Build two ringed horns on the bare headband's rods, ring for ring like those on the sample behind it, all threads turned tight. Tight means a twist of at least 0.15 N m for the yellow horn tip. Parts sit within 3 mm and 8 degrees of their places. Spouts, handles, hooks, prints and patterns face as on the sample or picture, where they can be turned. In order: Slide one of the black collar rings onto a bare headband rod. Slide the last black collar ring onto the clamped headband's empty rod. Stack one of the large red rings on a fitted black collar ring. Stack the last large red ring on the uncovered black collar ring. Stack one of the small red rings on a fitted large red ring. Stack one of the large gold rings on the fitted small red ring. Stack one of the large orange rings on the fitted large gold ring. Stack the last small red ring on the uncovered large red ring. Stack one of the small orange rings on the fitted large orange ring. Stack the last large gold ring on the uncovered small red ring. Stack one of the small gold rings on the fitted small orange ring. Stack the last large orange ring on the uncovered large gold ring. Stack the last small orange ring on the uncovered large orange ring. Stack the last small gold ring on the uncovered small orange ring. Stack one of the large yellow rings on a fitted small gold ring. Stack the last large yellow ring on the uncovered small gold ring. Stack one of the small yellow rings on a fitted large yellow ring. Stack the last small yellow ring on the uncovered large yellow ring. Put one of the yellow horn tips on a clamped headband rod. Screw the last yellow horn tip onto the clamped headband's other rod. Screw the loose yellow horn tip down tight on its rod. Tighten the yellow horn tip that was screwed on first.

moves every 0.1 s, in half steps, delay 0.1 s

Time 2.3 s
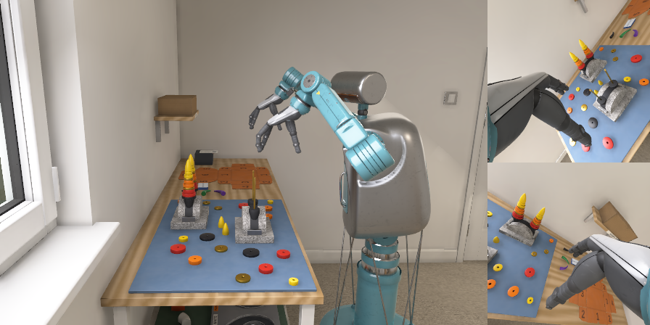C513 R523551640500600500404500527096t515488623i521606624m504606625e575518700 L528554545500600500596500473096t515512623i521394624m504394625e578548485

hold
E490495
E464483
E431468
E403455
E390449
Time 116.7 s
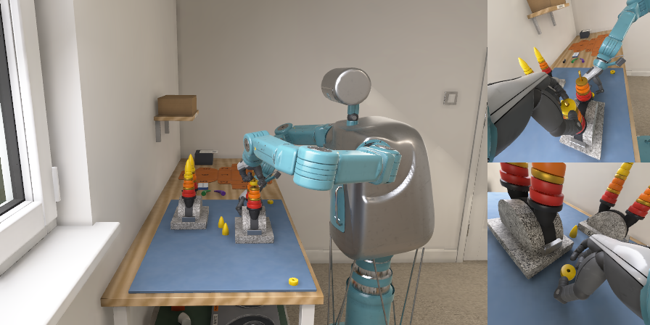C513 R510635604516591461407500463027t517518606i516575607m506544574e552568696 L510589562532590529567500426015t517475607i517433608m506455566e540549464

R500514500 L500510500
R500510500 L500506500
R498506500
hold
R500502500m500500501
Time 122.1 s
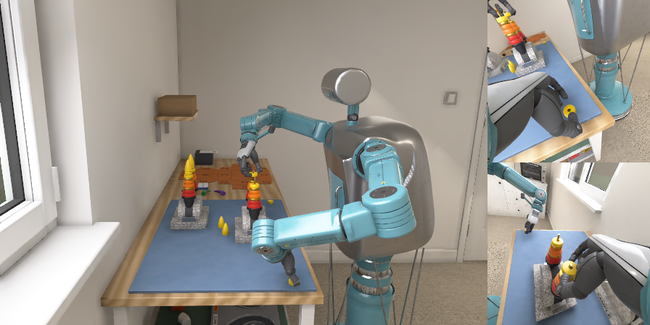C513 R510589583533591474438500421016t517524606i517567608m506544567e537544681 L535633488543590502504500400021t516478607i517427608m506457575e575567441

R502514500 L500518500
R500510500 L500516498
R500506500 L498510498
L500506500
hold
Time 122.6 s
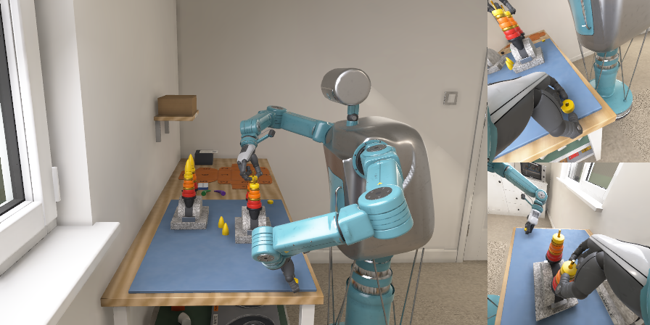C513 R510591583533591474438500421016t517524606i517567608m506544567e537545681 L535637487542591502504500400022t516479607i517427608m506457574e574567442

hold
L500502500
Lt501500500
hold
Ri500499500 Lt501495500i501505500
R500500500500498500500t500500501i500499500
Rt500499500i500501500 L500502500500498500500i500505500
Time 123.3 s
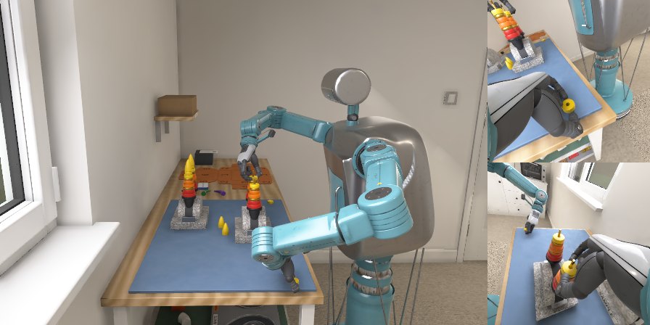C513 R510591583533591474438500421016t517524606i517567608m506544567e537545681 L535638488542591502504500400021t517478606i517428608m506457574e574567442

Rt500498500i500502500 Li500505500
R492496506t500497500i500503500 Li500505500
R480490518t499497500i499503500 Lt500498500i501505500
R474490542500496500500t499496500i499506500m500499503 Lt500497500i501505500
R479500570500488500500t499498500m500499505 Lt499499499i500501499
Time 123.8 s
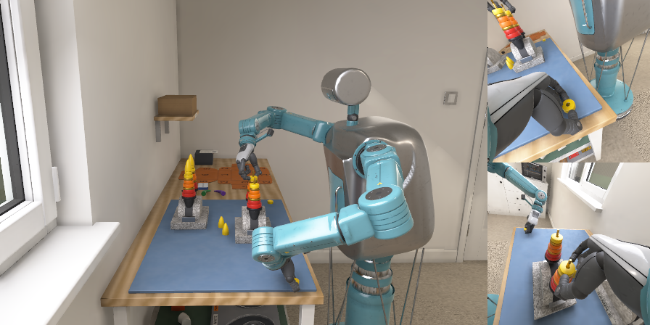C513 R508590585533591475439500421021t517521606i517570608m506544567e537546682 L535638488542591502504500400013t518474606i518436608m506457574e574567442

R499518588500480500500t500499500m500499505 L502492500t499497499i500502498m500500498
R521536592500476500500m500500504 L502474500t500495498i501504497m500500497
R537548590500472498500e549532547 L496448514500498500500t500498499i500503498m500500497
R543552589500470498500e552528543 L488428536500492500500t500501500i500502500m500500497
R543552589500470500500m500500501e550526537 L477422560500486500500i500502499m500500497
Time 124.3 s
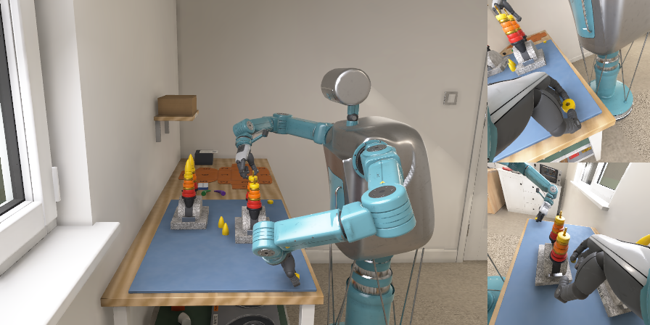C513 R510596606537591480453500412025t516519606i516575608m506543573e547554693 L535632488542591502505500400011t517472606i518436607m506457572e575566441

R543552589500470500500e548524533 L473424576500484500500m500500497
R543552589500470500500 L471428586500482500500t500498499i500503499m500500497
R541552588502470500500 L471430588500480500500
R541550588502472500500 L469430588502480500500
R543552589502472500500 L469432588502480498500t501498500i501504499m500499499
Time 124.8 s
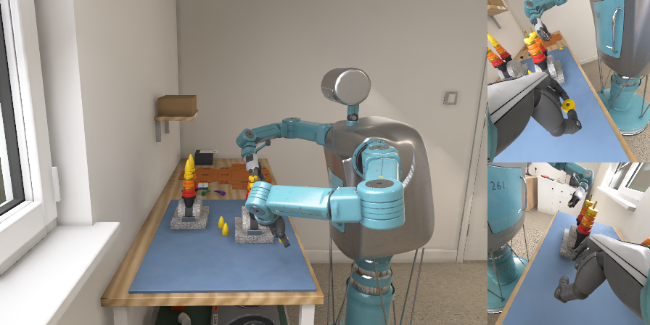C513 R521610629541591490478500402025t516519606i516575608m506543574e560560701 L528613508541591507519499402011t517473606i518436607m506456567e570563443

R541554584500472500500 L471432588502480498500t500499500m500499498e452478521
R537556578500472500500 L471430588500480500500i500503499
R529556560500478500500 L471430588500480500500m500500499
R518552534502488500500 L469432588502478500500m500500501
R506538512 L469432588502478500500
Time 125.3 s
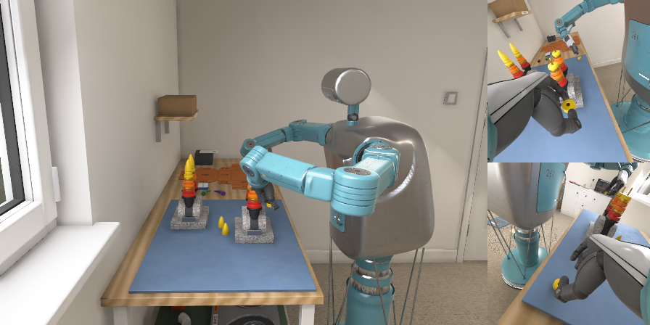C513 R532624650542591500501499400025t516519606i516575608m506543574e569564705 L521595531540591514536499407011t518472607i518436608m506456565e557557449

R500518502 L471432586500480500500i501504499e447458543
L471438590500482500500e445456551
R500500500500500500500 L469452594500486502500e443458561
L473480580502490500500
L483512550t500498499i500504498
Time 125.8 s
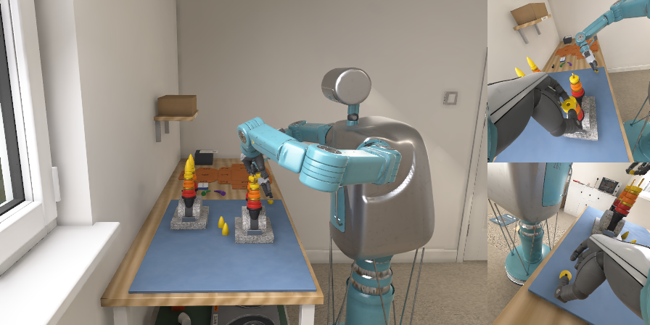C513 R532629652542591501503500400025t516519606i516575608m506543574e568565705 L513579555537591521551499414011t518472607i518436608m506455566e542547462

L494526522t500497499m500500499
L496518506t500499499i500503498
hold
L500500500500500502500
Lm500500501
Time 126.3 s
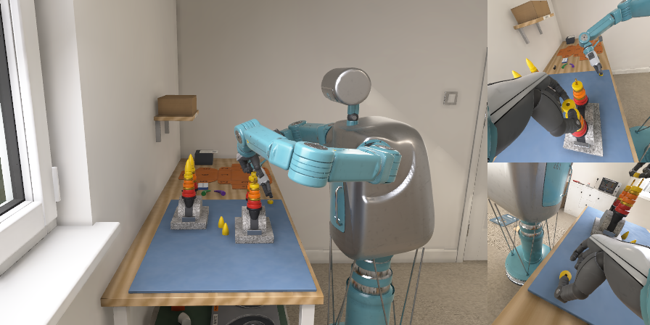C513 R532629652542591501503500400025t516519606i516575608m506543574e568565705 L510581562537590522553500415011t518472606i518436608m506455566e538548467

hold
hold
hold
R500502500i500499500 L498502500
R500504500t500503500i500497499m500500499 L498504498
R500506500t500501500i500499500m500501500 L498506500
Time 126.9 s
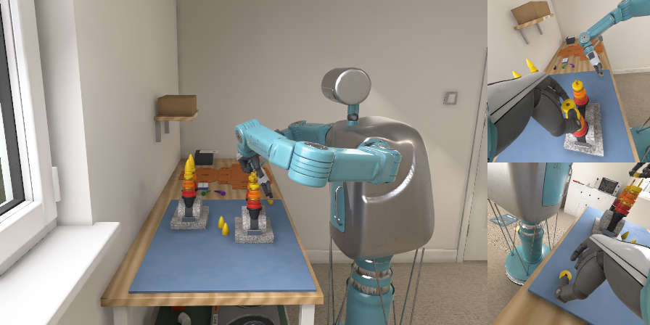C513 R532629652542591501503500400025t516519606i516575608m506543574e568565705 L510581562536591522553500415011t518472606i518436608m506455567e538548466

Rt500502499i500497499m500500499 L500508500
R500504500t501500500i500499500m500500501 L500508500
R500506500t500499500i500498500 L500508500
R500514500t500503500i500497500m500500498 L500510500
R500524500t500501500i500501500m499500500 L500514500
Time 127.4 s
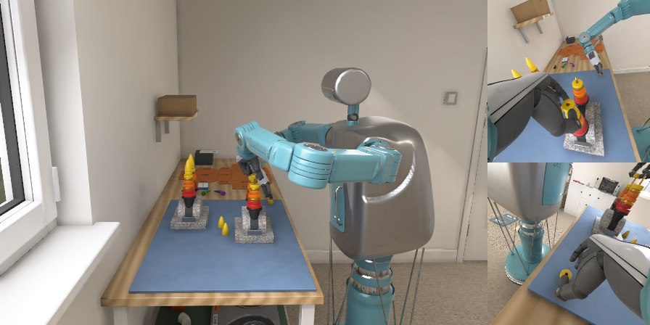C513 R532631652542591501503500400022t517521606i517572607m506544574e568565704 L510583562536591522553500415011t518472606i518436608m506455567e538549466

R500526500m500500501 L500518500
R500524500t500499500m500500501 L500520500
R500520500 L500516500
R500516500e494498498 L500510500
R500510500 L500506500
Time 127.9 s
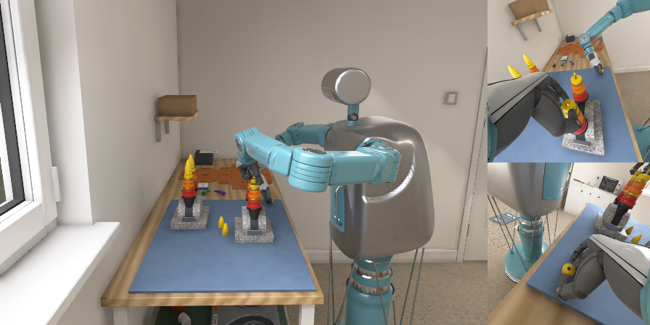C513 R532637652542591501503500400022t517522606i517573607m506544574e567567704 L510587562536591522553500415011t518472606i518436607m506455567e538551466

R500506500 L500506500
hold
R500502500
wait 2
R500502500500498500500t500505500i500495500 Li500502500
L500500500500498500500t499500500i500501500
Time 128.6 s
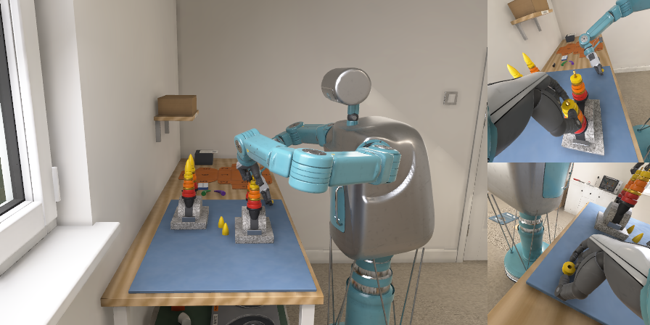C513 R532638652542591501503500400022t517522606i517573607m506544574e566567704 L510588562536591522553500415011t518472606i518436607m506455567e538551466

Lt500501500i500499500
Ri500495500 L498500498t500502500i500498500
Ri501495500 L486494490t500503500i500497499
Rt500502500 L470488478498502502500t500503500i500497500
L464490460494502510500t499504500i499494500m500501503
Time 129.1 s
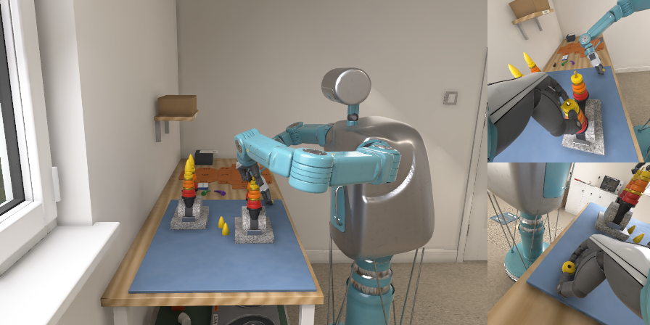C513 R532638652542591502504500400014t517526606i517566608m506544574e566567703 L509588561536591522553500416014t518474606i518434608m506455567e538551466

R500500500t500501500 L469500446488500520500m500501505e520488478
R502484500t500502499i500497498m500500497 L487514444484500528500m500500505e530480470
R500464496t500504499i500495498 L505528450480500530500m500500504e534488466
R492440478500506500500t500502499i500497498m500500497 L515534454480500532500m500500503e534496468
R486426458500514500500t500501500i500497500m500500497 L515534456480500530500e534498468
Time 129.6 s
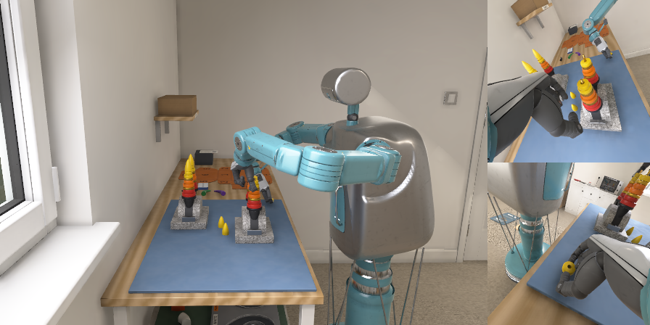C513 R532634652542591502504500400012t517527606i518564607m506544572e567566704 L503590548519597512553500415021t517478606i517428608m506456572e543549460

R479422438500522500500m500500497 L510528464484500524500
R475424426500526498500m500500497 L508520476490500516500
R473428420498526498500 L504510488
R473430418498526500500 L500504496498500502500
R475430418500528500500i501497498
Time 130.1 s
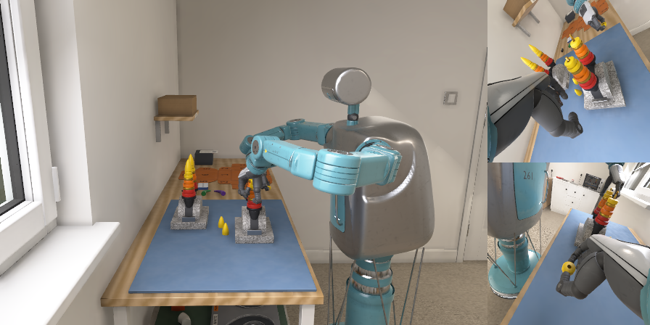C513 R527615636542590494486500401012t517528606i517564608m506544568e564562703 L505596540501600500553500415021t517478606i517428608m506456574e550549455

R475430418500528500500m500500499e466474484
R473430418498528500500t500502499
R473430418498528500500
R475430420500528500500i500497499
R475428420500528500500t500500499
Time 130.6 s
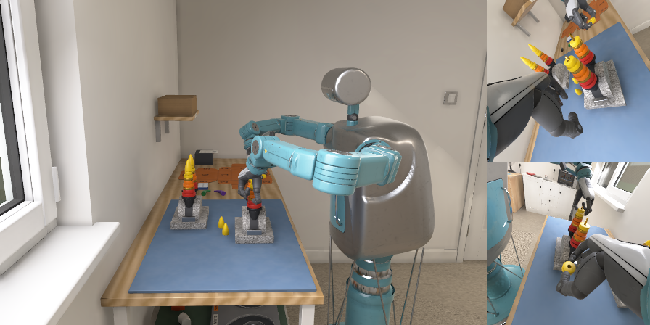C513 R520597614539591484462500408011t517528606i518565608m506544567e555556698 L505596540500600500553500415021t517478606i517428608m506456574e550549455

R475428418498528500500e456454461
R473432418498528500500e457448455
R473446414500522500500t500501500e453452447
R473464416500516500500e451460439
R481494438498510500500t500502500i501496499
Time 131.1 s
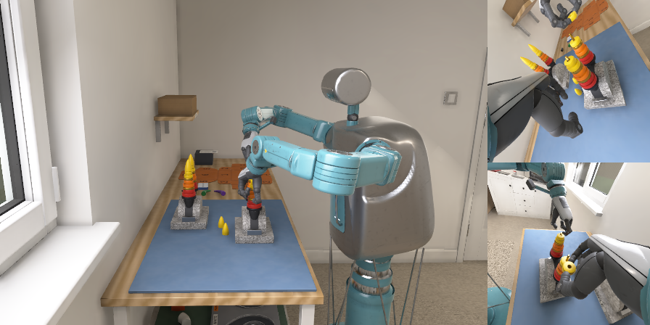C513 R513580592535591476442501419012t517527606i518564608m506544567e543544687 L505596540500600500553500415021t517478606i517428608m506456574e550549455

R490522468t500503499i501496498m500501499
R496524492i501495498m500501498
R498512498t500501499i500497499
hold
Rm500500501
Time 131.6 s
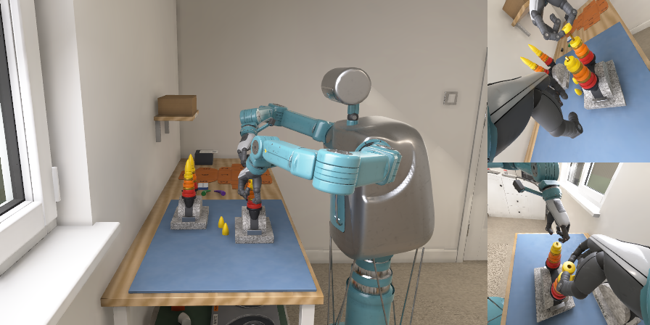C513 R510581583534590474438500421012t517528606i518564608m506545565e538543681 L505596540500600500553500415021t517478606i517428608m506456574e550549455

hold
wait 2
R500502502
R498504504
R498506502
R500506500
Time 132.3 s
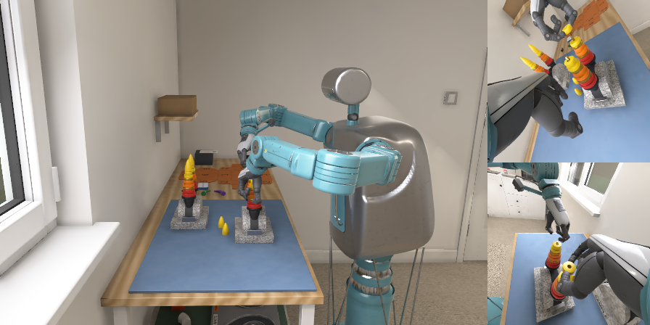C513 R510582583534590474438500421012t517528606i517564608m506545566e538543681 L505596540500600500553500415021t517478606i517428608m506456574e550549455

R500508500
R500508500
R500510500
R500512500
R500516500
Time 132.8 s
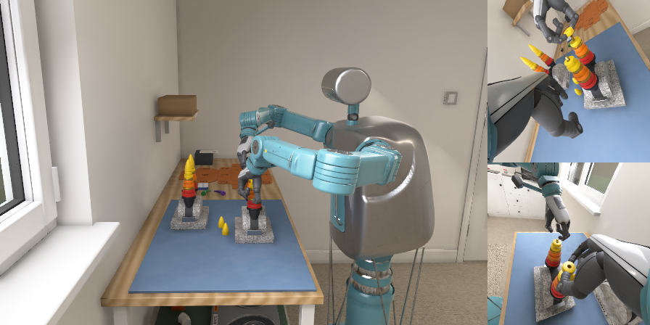C513 R510584583534590474438500421012t517528606i517564608m506545566e538544682 L505596540500600500553500415021t517478606i517428608m506456574e550549455

R500520500
R500516500
R500512500
R500508500
hold
